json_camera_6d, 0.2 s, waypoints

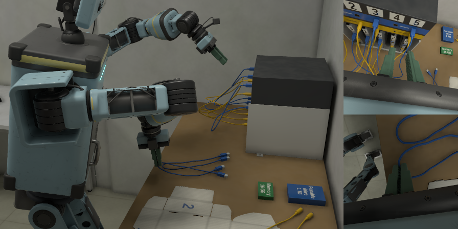R -51 177 1475, 16 91 37, 99 -13 -11, 3. L 207 -216 1596, 70 71 11, -24 38 -89, 22. Base. Camera 1632, -2 -92 -39
{"right": {"position": [-0.051, 0.177, 1.475], "rotation": [0.052, -0.383, 0.922, 0.986, -0.126, -0.108], "gripper": 0.003}, "left": {"position": [0.207, -0.216, 1.596], "rotation": [0.674, -0.599, -0.432, -0.237, 0.379, -0.895], "gripper": 0.022}, "base": [0.000, 0.000, 0.000]}

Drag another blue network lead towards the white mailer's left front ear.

{"right": {"position": [-0.064, 0.199, 1.485], "rotation": [0.052, -0.384, 0.922, 0.990, -0.099, -0.096], "gripper": 0.000}, "left": {"position": [0.207, -0.217, 1.596], "rotation": [0.674, -0.599, -0.432, -0.237, 0.379, -0.895], "gripper": 0.022}, "base": [0.000, 0.000, -0.001]}
